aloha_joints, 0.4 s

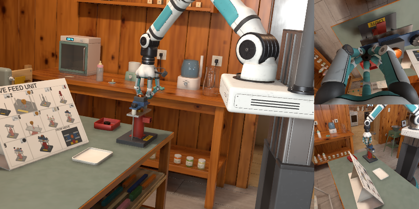R joints 43 41 96 0 43 -46, 472 -387 198, 0 0 -100, 100 5 0, 22, tips 0 -19 145, 18 -6 145, 11 15 145, -11 15 145, -18 -7 146. Torso joints 810. Camera 312 1421 565, 6 -97 -22, -99 -7 8
[0.755, 0.709, 1.683, 0.002, 0.749, -0.808, 0.14, 0.000, -0.019, 0.145, 0.018, -0.006, 0.145, 0.011, 0.015, 0.145, -0.011, 0.015, 0.145, -0.018, -0.007, 0.146, 0.810]

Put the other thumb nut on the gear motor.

[0.754, 0.723, 1.680, 0.004, 0.737, -0.809, 0.08, 0.000, -0.018, 0.144, 0.016, -0.005, 0.144, 0.010, 0.014, 0.144, -0.010, 0.013, 0.144, -0.016, -0.005, 0.145, 0.810]
